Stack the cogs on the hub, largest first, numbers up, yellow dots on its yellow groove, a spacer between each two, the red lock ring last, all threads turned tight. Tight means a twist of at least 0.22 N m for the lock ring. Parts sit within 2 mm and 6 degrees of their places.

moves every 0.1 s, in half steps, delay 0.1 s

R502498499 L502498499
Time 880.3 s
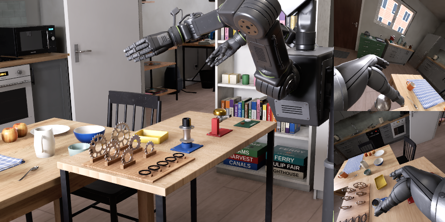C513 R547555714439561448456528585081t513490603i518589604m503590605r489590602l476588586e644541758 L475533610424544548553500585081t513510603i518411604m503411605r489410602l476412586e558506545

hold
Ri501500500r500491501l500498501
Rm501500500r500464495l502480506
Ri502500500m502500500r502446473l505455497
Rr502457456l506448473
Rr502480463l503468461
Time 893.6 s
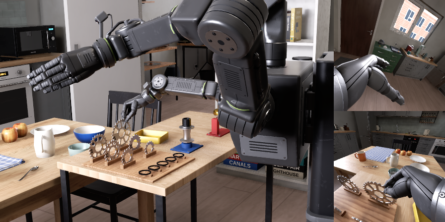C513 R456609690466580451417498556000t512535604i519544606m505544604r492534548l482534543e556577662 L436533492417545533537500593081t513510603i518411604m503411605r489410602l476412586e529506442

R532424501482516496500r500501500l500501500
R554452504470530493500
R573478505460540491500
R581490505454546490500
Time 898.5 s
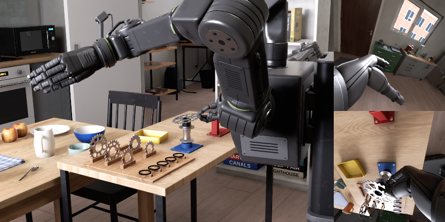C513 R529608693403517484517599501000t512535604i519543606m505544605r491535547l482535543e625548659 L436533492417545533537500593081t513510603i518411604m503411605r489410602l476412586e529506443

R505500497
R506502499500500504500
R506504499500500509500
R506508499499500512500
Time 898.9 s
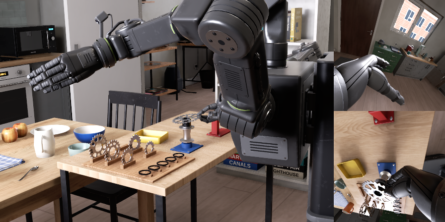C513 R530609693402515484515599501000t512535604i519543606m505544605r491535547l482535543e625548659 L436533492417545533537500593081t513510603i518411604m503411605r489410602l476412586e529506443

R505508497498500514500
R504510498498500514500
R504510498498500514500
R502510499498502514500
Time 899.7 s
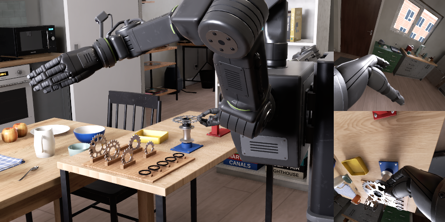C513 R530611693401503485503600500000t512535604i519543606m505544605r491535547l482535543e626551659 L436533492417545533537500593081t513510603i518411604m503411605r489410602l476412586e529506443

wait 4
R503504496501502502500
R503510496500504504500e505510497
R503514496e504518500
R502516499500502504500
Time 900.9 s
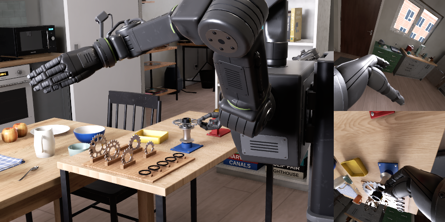C513 R530615693401500486500600499000t512535604i519543606m505544605r491535547l482535543e626555659 L436533492417545533537500593081t513510603i518411604m503411605r489410602l476412586e528506443

R501510497
R502508499t502522489i497488494m499490494
Rt501508497i499496498m500496498
Rt500499500i501500500m500501500
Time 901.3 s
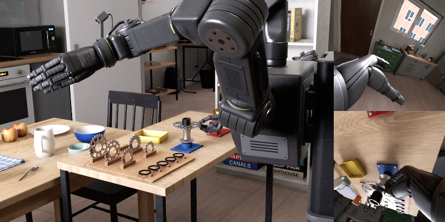C513 R530617693401500486500600499000t512535604i517544606m505544605r491535547l482535543e626556659 L436533492417545533537500593081t513510603i518411604m503411605r489410602l476412586e529506443

Ri503501500
Rt500499500i501502500m500502500
Rt500498500i500502500m500502500
R501498497t500495500i500507500m500506500r500500501l500500501
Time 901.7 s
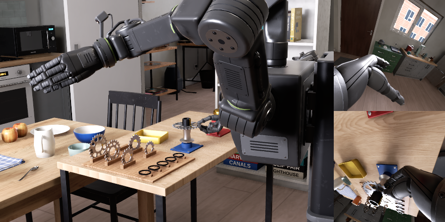C513 R530618693401500486500600499000t512533604i519546606m505546605r491535547l482535543e626556659 L436533492417544533537500593081t513510603i518411604m503411605r489410602l476412586e528506443

Rt500495500i500506500r501498503l500500502
Ri500504500r500499505l501498504
Rr500499503l500499502
Rt501499500r500500502l501499504
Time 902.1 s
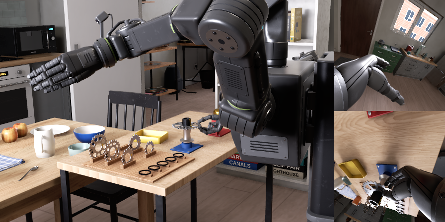C513 R530618693401500486500600500011t512528604i519552606m505551605r492534551l482534546e626556659 L436533492417545533537500593081t513510603i518411604m503411605r489410602l476412586e528506443

Ri501500500r500500502
Rl501499502
Rr500500502l500500501
Rr500500502l500500501
Rl500500501
R504498498t500498500i500502499m500502500r500500502
R509500500r500500501
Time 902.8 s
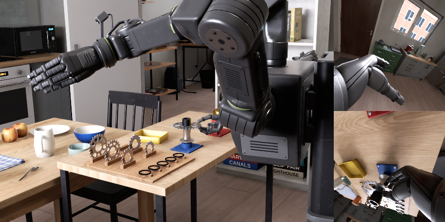C513 R530618693401500486500600500013t513527604i520552605m505552605r492534555l482533550e626556659 L436533492417545533537500593081t513510603i518411604m503411605r489410602l476412586e529506443

R516500501i500502500
R527498504e520508490
R539494505503498501500e528510484
R541490506512492501500e533512481
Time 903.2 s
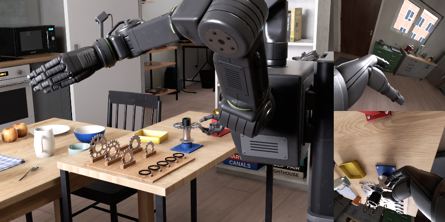C513 R533618694401500486500600500016t513525604i520554605m505554605r492534555l482533550e627556659 L436533492417545533537500593081t513510603i518411604m503411605r489410602l476412586e529506443

R537486501526486502500t500497500i500502500m500503500e532510479
R523484497542476503500t500491500i500508500m500509500e528510484
R512482494555468506500t500486500i500513500m500514500
R503482492562462506500t500485500i500515500m500515500
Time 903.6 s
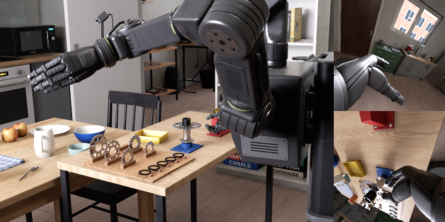C513 R538616694403502477498599516026t513520604i520559605m505559605r492534555l482533550e632558655 L436533492417545533537500593081t513510603i518411604m503411605r489410602l476412586e529506443

R500480491564462507500
R500480491566462506500t500494500
R502480490566462506500
R503480489564462507500
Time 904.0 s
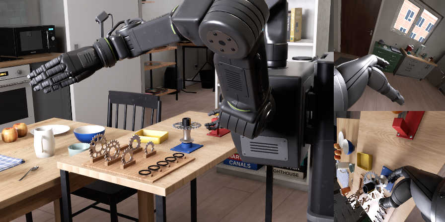C513 R539612692411513456485582555051t513507604i520571605m505572605r492534555l482533550e635560653 L436533492417544533537500593081t513510603i518411604m503411605r489410602l476412586e529507443

R503480487564462507500
R501480488564462507500
R501480488567462508500
R500478487565462509500
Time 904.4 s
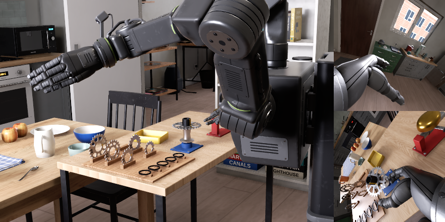C513 R539610690421527446470559574052t513507604i520571605m505572605r492534555l482533550e637562651 L436533492417544533537500593081t513510603i518411604m503411605r489410602l476412586e529507443

R500478487564462507500
R500478487564462507500
R499480485566462506500
R494482480565460505500
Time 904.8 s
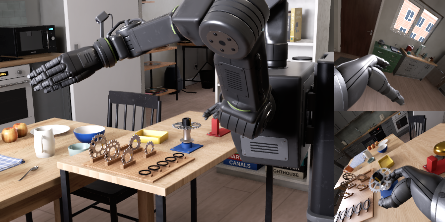C513 R540607688432547443449526582052t513507604i520571605m505572605r492534555l482533550e639565649 L436533492417544533537500593081t513510603i518411604m503411605r489410602l476412586e529507443

R489486474561458500500
R467492458555454490500e483500515
R446500442550452479500e465484533
R430506430548450471500
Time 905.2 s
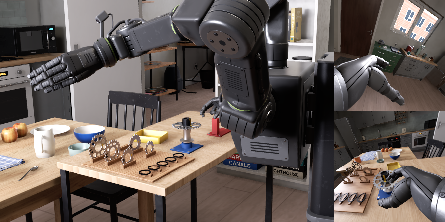C513 R535606682451571449427498568052t513507604i520571605m505572605r492534555l482533550e637567650 L436533492417544533537500593081t513510603i518411604m503411605r489410602l476412586e529506443

R425512424546450467500
R426518426545448470500
R428528429547448474500
R431544436547446482500
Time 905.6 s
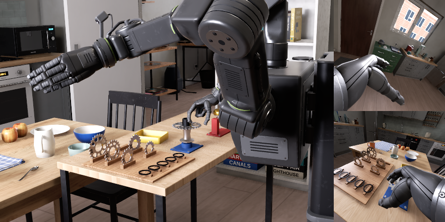C513 R525609671477588458411498545052t513507604i520571605m505572605r492534555l482533550e629562657 L436533492417544533537500593081t513510603i518411604m503411605r489410602l476412586e529506443

R436558441550444488500
R439568446550444492500
R442568449548444493500
R449560454542450494500
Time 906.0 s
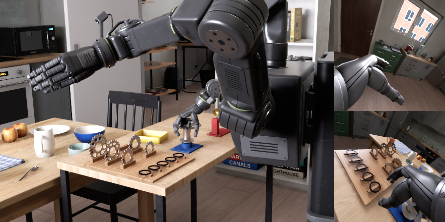C513 R513622661496599485400497508052t513507604i520571605m505572605r492534555l482533550e610560667 L436533492417545533537500593081t513510603i518411604m503411605r489410602l476412586e529506443

R460548462534460496500
R476530476521476498500
hold
hold
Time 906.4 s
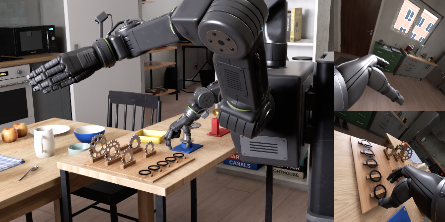C513 R507628657500600500401500490052t513507604i520571605m505572605r492534555l482533550e601561669 L436533492417545533537500593081t513510603i518411604m503411605r489410602l476412586e529506443

hold
hold
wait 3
R503500501
hold
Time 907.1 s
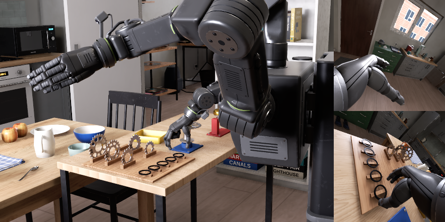C513 R507628657500600500401500490052t513507604i520571605m505572605r492534555l482533550e601561669 L436533492417545533537500593081t513510603i518411604m503411605r489410602l476412586e529506443

hold
hold
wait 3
R502510499
R500520500
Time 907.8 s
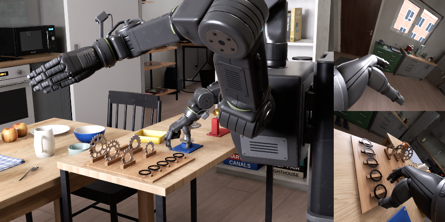C513 R507628657500600500401500490052t513507604i520571605m505572605r492534555l482533550e601561669 L436533492417545533537500593081t513510603i518411604m503411605r489410602l476412586e529506443

R499532498
R499536498
R501532497499500498500
R502526499
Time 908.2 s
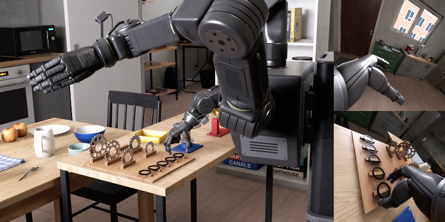C513 R507634657500600500401500490052t513507604i520571605m505572605r492534555l482533550e599562669 L436533492417545533537500593081t513510603i518411604m503411605r489410602l476412586e529506443

R502516499500500500500
R502512499
hold
hold
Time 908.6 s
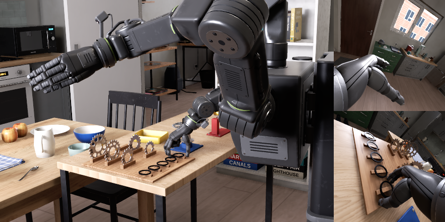C513 R507637657500600500401500490052t513507604i520571605m505571605r492534555l482533550e598563670 L436533492417544533537500593081t513510603i518411604m503411605r489410602l476412586e529506443

hold
R502500499
R502494499
Ri499501500
R502494499
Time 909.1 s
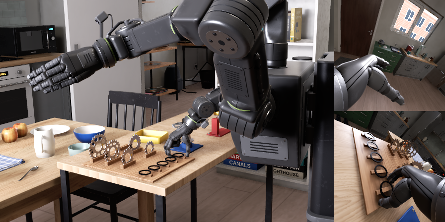C513 R507637657500600500401500490052t512507604i520571605m505571605r492534555l482533550e598563670 L436533492417545533537500593081t513510603i518411604m503411605r489410602l476412586e529506443

hold
hold
Rt500503500i501498500m500497500
Rt500505500i501495500m500495500
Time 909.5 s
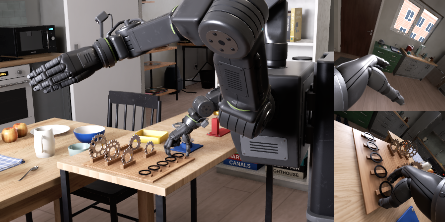C513 R507636657500600500401500490052t513507604i519572605m505572605r492534555l482533550e598563670 L436533492417544533537500593081t513510603i518411604m503411605r489410602l476412586e529506443

Rt500505500m500495500
Rt500505500i500495500m500495500
Rt500504500i500495500m500496500
Rt500501500i500499500m500499500
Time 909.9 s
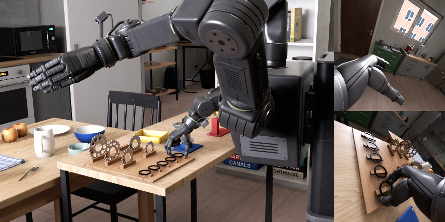C513 R507636657500600500401500490041t513512604i520566605m505566605r492534555l482533550e598563670 L436533492417545533537500593081t513510603i518411604m503411605r489410602l476412586e529506443

Rt500508499i499497499m500497499r500500499l500500499
Rt501515497i499494499m500494498r500500497l500500498
Rt501518497i499492499m500492498l501500498
Ri499492499l501500498
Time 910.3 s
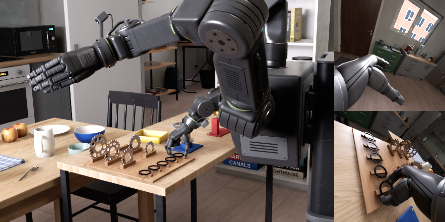C513 R507636657500600500401500490037t513515604i520565605m505565605r492534554l482533549e598563670 L436533492417545533537500593081t513510603i518411604m503411605r489410602l476412586e529506443

Rt501517497i499490499m500490498r500500498l501500498
Rt501515497m500491498r500500498
Rt501514498i500491499r500500498l500500498
Rt501512498i500493499m500494499r500500498l500500498
R502496499t500510498i500495499m500495499r500500498
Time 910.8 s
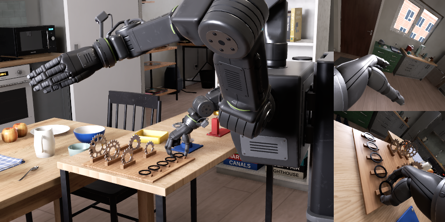C513 R507636657500600500401500490037t513514605i520564605m506564605r492534550l482533545e598563670 L436533492417545533537500593081t513510603i518411604m503411605r489410602l476412586e529506443

R502492499t500509499m499496499r500500498l500501498
R503484501t500507499i499496499r500501498
R503464505
R505442513t501509499m500496499l500501499
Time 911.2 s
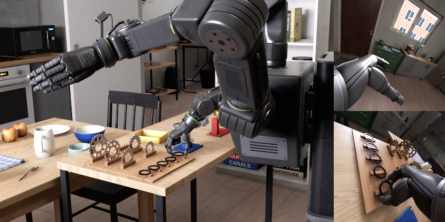C513 R507634657500600500401500490038t512514604i520564605m505564605r492534548l482534544e599562669 L436533492417545533537500593081t513510603i518411604m503411605r489410602l476412586e529506443

R508416525502500499500t501511498i500495499m500495499r500501499
R513398538504500500500t501512498
R515390546i500494500
R518392553504500500500r499501500
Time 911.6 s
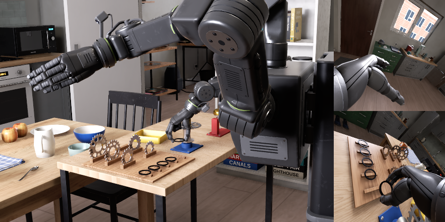C513 R509618663500600502401500490037t513514604i520564605m505564605r492535547l482535543e605560668 L436533492417544533537500593081t513510603i518411604m503411605r489410602l476412586e529506443

R521410568504500500500m500494499
R526432581506500499500
R528460589508500498500t501510499i499495499m500495499
R527480587508500498500t501508499m500496499
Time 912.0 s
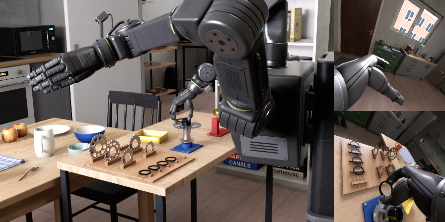C513 R512606674500600504401501490037t513514604i520564606m505564605r491536547l482535543e608559667 L436533492417544533537500593081t513510603i518411604m503411605r489410602l476412586e529506443

R523498576507500501500t501507499i499496499
R519508560m500497499
R515512542504500500500t500508499l500500501
R509510527t500510499i500495500m500496499
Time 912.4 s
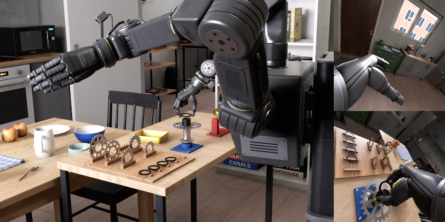C513 R516605687500600508401501490038t513513604i520564605m505564605r491536547l482535543e610559667 L436533492417545533537500593081t513510603i518411604m503411605r489410602l476412586e529506443

R505506513t500512498m500495499
Ri499494499l500500499
hold
Rt501509499i499495499
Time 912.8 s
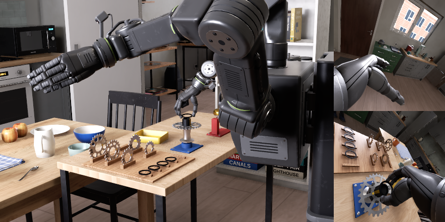C513 R517606690500600509401501490037t512514604i520564605m505564605r491536548l481535543e609559667 L436533492417545533537500593081t513510603i518411604m503411605r489410602l476412586e529506443

Rm500496499
hold
hold
hold
R501498497
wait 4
Rt500510498m500495499
hold
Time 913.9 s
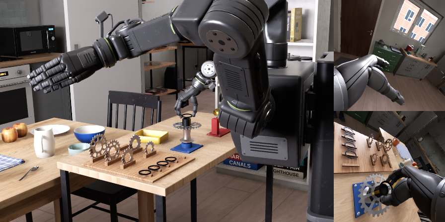C513 R517606690501600509401501490038t513514604i520564605m505564605r491536547l481535543e609559667 L436533492417545533537500593081t513510603i518411604m503411605r489410602l476412586e529506443

hold
R501500497501500502500
R501504497t500511499i500494499
R501506497
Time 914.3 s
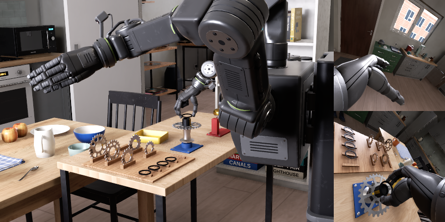C513 R517606690500600509401501490037t512514604i520564605m505564605r491536547l481535543e609559667 L436533492417545533537500593081t513510603i518411604m503411605r489410602l476412586e529506443

R502508499501500502500
R502506499
R502506499i499495500
R501504497t501510499i499496500
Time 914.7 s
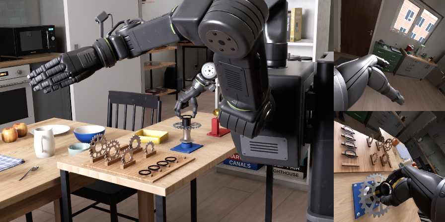C513 R516608690499600509401500490037t512514604i520564605m505564605r491536547l481535543e610559667 L436533492417545533537500593081t513510603i518411604m503411605r489410602l476412586e529506443

R502504499t501509499m500496499
Rt501508499
R501500502t501507499i500496499m500497499l501500501
R501500502497500499500r500500501
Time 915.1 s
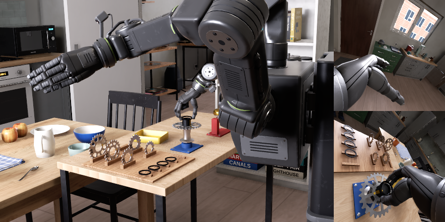C513 R516609690499600509401500490038t512514605i520564606m505564605r491536547l481535543e610559667 L436533492417545533537500593081t513510603i518411604m503411605r489410602l476412586e529506443

R501500502493500499500i500497499
R500502500488500499500t500509499i499496500
R500502500486500498500t500511498i499495499m500495499
R502502499486500498500t501512498i499494499r500500499
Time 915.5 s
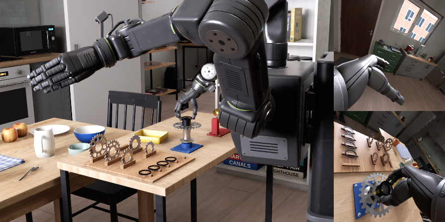C513 R516609691500600506401500490038t512514605i520564605m505564605r491536548l482535544e609559667 L436533492417545533537500593081t513510603i518411604m503411605r489410602l476412586e529506443

R503504501488500499500l500500499
R502508499
R502512499500500500500t501511498
R501514497
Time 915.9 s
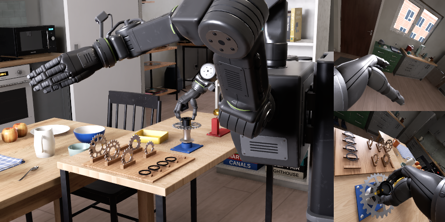C513 R516610691500600498401500490037t512514604i520564605m505564605r491536548l482535543e607559668 L436533492417545533537500593081t513510603i518411604m503411605r489410602l476412586e529506443

R503514496
R501516497
R502514499t500508499i500495499m500496499
R502510499t500502500i500498500m500498500
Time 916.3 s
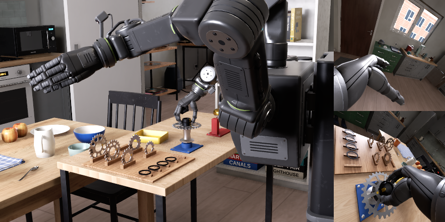C513 R516613690500600499401500490037t512514604i520565605m505564605r491536547l482535543e607559668 L436533492417545533537500593081t513510603i518411604m503411605r489410602l476412586e529506443

Rt500499500i500501500m500501500
Rt500499500i500502500
Rt500498500i500502500m500502500
Rt500498500i500502500m500503500
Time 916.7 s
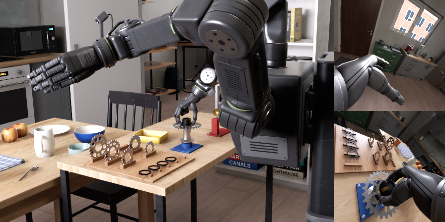C513 R516614691500600499401500490040t512513604i520566605m505565605r491536547l482535543e607560668 L436533492417545533537500593081t513510603i518411604m503411605r489410602l476412586e529506443

Rt500496500i500503500m500505500
hold
Rm500504500
hold
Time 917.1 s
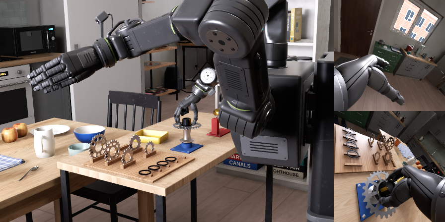C513 R516614691500600499401500490048t512509604i520569605m505570605r491536547l482535543e607560668 L436533492417545533537500593081t513510603i518411604m503411605r489410602l476412586e529506443

hold
R501492497
R501484497
R501466497m500499500r500500501l500500501
R502450499l500499503
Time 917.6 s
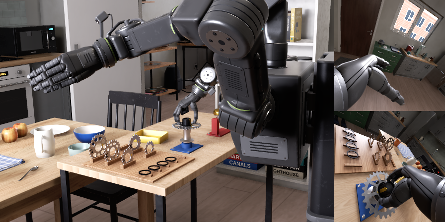C513 R516612690500600499401500490049t512509604i520569605m505572605r491536548l482535543e607559668 L436533492417545533537500593081t513510603i518411604m503411605r489410602l476412586e529506443

R502442499r500498505
R502446499i500501500r500499503l501499504
R501464497l500500503
R501480497r500500502
